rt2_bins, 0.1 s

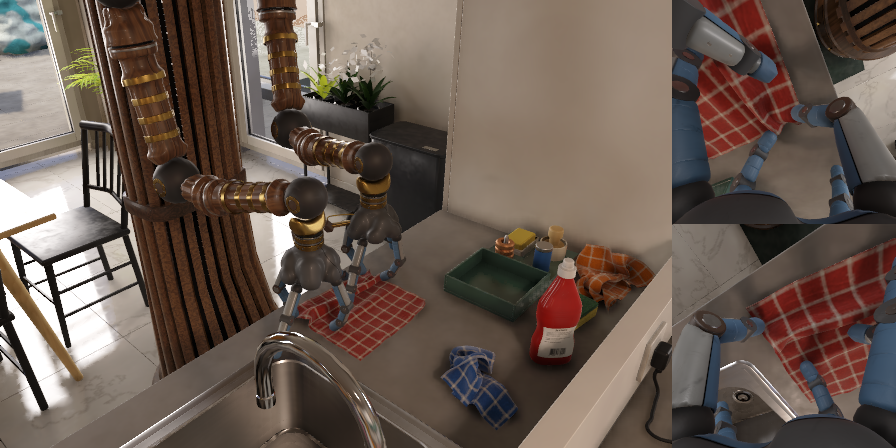R 583 -254 928, 0 0 -100, 99 17 0, 76, tips 0 -48 178, 146 0 158, 0 48 179, -146 0 157. L 589 -37 929, 0 0 -100, -99 -16 0, 36, tips 0 27 177, 127 0 171, 0 -28 177, -127 0 171. Base. Camera 1223 -991 1686, -54 69 -48, 80 60 -3

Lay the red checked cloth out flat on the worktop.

0 128 128 128 128 128 128 152 128 128 128 128 128 128 128 128 128 128 128 128 128 128 128 128 128 128 205 128 128 128 130 128 126 128 128 128 125 128 126 128 128 128
